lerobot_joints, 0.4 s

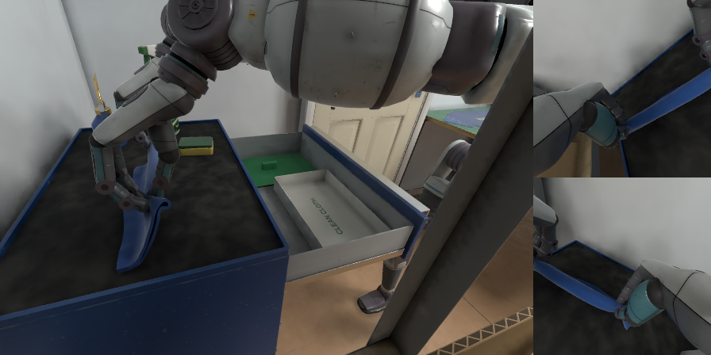R joints 85 25 -70 55 61 -58 32, 970 -153 267, -2 16 -99, 100 1 -2, 3, tips 21 43 154, 27 67 155, 5 66 153. L joints 89 13 -77 51 46 -68 39, 971 71 270, -1 15 -99, -100 -2 1, 1, tips 22 -49 151, 29 -73 155, 6 -70 154. Torso joints 558. Base. Camera 926 426 507, -33 -78 -53, -93 36 5
{"right_j1.pos": 84.9, "right_j2.pos": 24.7, "right_j3.pos": -69.9, "right_j4.pos": 54.7, "right_j5.pos": 61.0, "right_j6.pos": -57.9, "right_j7.pos": 32.3, "right_grip.pos": 2, "right_thumb_x.pos": 20.5, "right_thumb_y.pos": 43.1, "right_thumb_z.pos": 153.5, "right_index_x.pos": 27.3, "right_index_y.pos": 66.8, "right_index_z.pos": 154.9, "right_middle_x.pos": 5.0, "right_middle_y.pos": 65.6, "right_middle_z.pos": 153.5, "left_j1.pos": 88.7, "left_j2.pos": 13.5, "left_j3.pos": -76.7, "left_j4.pos": 50.9, "left_j5.pos": 45.8, "left_j6.pos": -67.8, "left_j7.pos": 39.4, "left_grip.pos": 1, "left_thumb_x.pos": 22.1, "left_thumb_y.pos": -49.5, "left_thumb_z.pos": 151.3, "left_index_x.pos": 29.2, "left_index_y.pos": -72.8, "left_index_z.pos": 154.5, "left_middle_x.pos": 6.1, "left_middle_y.pos": -69.9, "left_middle_z.pos": 153.7, "t1.pos": 557.5, "forward.pos": 0.0, "left.pos": 0.0, "turn_left.pos": 0.0}

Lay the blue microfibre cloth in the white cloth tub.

{"right_j1.pos": 86.2, "right_j2.pos": 32.5, "right_j3.pos": -68.7, "right_j4.pos": 70.0, "right_j5.pos": 64.1, "right_j6.pos": -66.0, "right_j7.pos": 38.8, "right_grip.pos": 0, "right_thumb_x.pos": 25.4, "right_thumb_y.pos": 77.8, "right_thumb_z.pos": 139.7, "right_index_x.pos": 28.5, "right_index_y.pos": 44.1, "right_index_z.pos": 145.6, "right_middle_x.pos": 6.1, "right_middle_y.pos": 56.0, "right_middle_z.pos": 149.4, "left_j1.pos": 91.8, "left_j2.pos": 19.0, "left_j3.pos": -76.7, "left_j4.pos": 65.9, "left_j5.pos": 48.5, "left_j6.pos": -80.0, "left_j7.pos": 43.3, "left_grip.pos": 0, "left_thumb_x.pos": 24.5, "left_thumb_y.pos": -73.9, "left_thumb_z.pos": 140.8, "left_index_x.pos": 28.9, "left_index_y.pos": -52.4, "left_index_z.pos": 146.3, "left_middle_x.pos": 5.9, "left_middle_y.pos": -61.7, "left_middle_z.pos": 149.6, "t1.pos": 557.4, "forward.pos": 0.0, "left.pos": 0.1, "turn_left.pos": 0.0}
